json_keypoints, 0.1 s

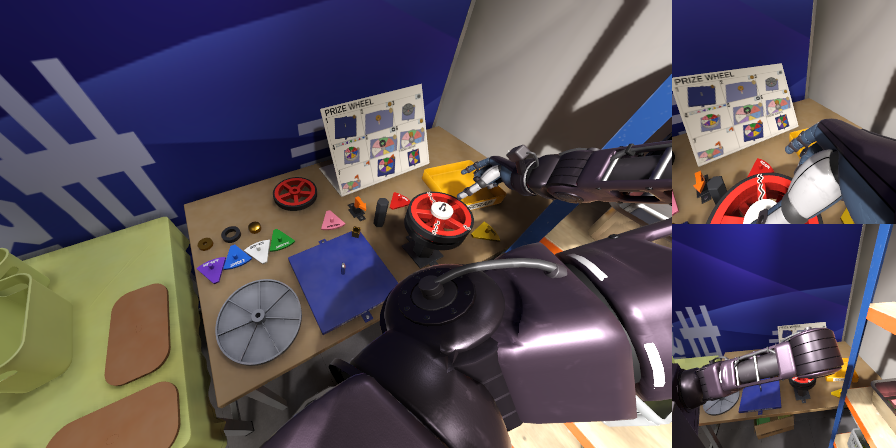R 173 -569 273, 60 21 -77, 33 -94 0, 52, tips 13 -5 105, 12 84 105, 5 37 62, -9 34 55, -18 33 49. Base. Head -48 50. Camera 99 -61 639, 43 -48 -77, -74 -67 0
{"arm": {"points": [100.1, -593.7, 365.4, 160.8, -534.6, 273.1, 184.5, -602.9, 273.2], "thumb": [12.7, -4.7, 104.8], "index": [12.4, 83.6, 105.2], "middle": [5.2, 36.8, 62.5], "ring": [-8.7, 34.3, 54.9], "little": [-18.5, 33.3, 49.4]}, "base": [0.0, 0.0, 0.000], "head": [-0.839, 0.871]}

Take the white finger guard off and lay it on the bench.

{"arm": {"points": [70.9, -588.0, 357.6, 139.2, -534.9, 268.4, 156.6, -597.1, 268.1], "thumb": [12.7, -1.7, 105.8], "index": [12.4, 79.6, 106.3], "middle": [5.2, 36.8, 61.5], "ring": [-8.7, 33.3, 54.9], "little": [-18.0, 33.4, 48.9]}, "base": [0.0, -0.1, 0.000]}
